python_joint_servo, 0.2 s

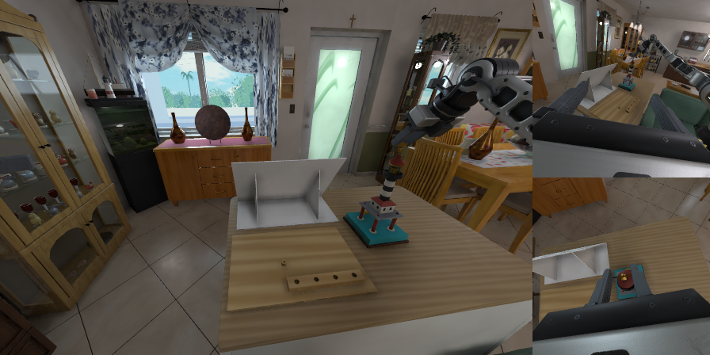R joints 98 64 -64 63 -102 82 -1, 573 -519 351, 62 -2 -79, -4 -100 0, 33. L joints 26 38 32 121 -66 88 -22, 362 253 399, 41 -91 -7, -91 -40 -5, 110. Torso joints 471. Base. Camera 130 -17 494, 88 -16 -45, -18 -98 0
right.servo_j([1.705, 1.113, -1.124, 1.107, -1.781, 1.437, -0.015])
right.gripper.move(0.033)
left.servo_j([0.460, 0.667, 0.566, 2.110, -1.144, 1.537, -0.392])
left.gripper.move(0.110)
torso.move(0.471)
base.move(0.000, 0.000, 0.000)

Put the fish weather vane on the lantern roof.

right.servo_j([1.691, 1.121, -1.125, 1.118, -1.777, 1.426, -0.010])
right.gripper.move(0.024)
